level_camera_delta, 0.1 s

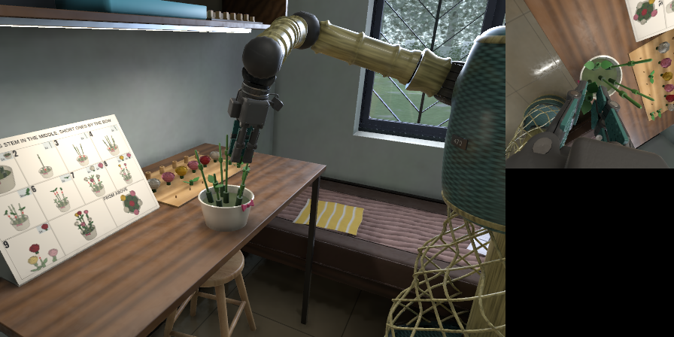R -23 270 854, -20 97 16, -28 -21 94, 20. Camera 493, 1 34 94, 100 -2 0

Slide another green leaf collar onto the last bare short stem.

R500509501500501500480
